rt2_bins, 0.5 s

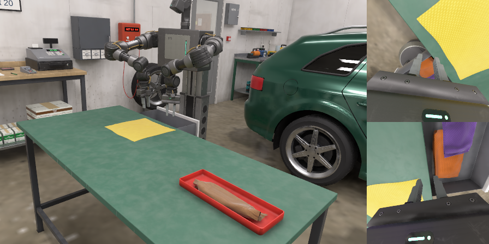R 355 -69 877, -6 8 -100, -100 7 6, 29. L 389 172 878, 1 -1 -100, 52 -85 1, 29. Base. Camera 1719 1245 1389, -77 -56 -31, -60 80 5

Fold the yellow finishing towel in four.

0 148 141 124 125 123 119 187 150 148 124 126 132 201 187 128 128 128
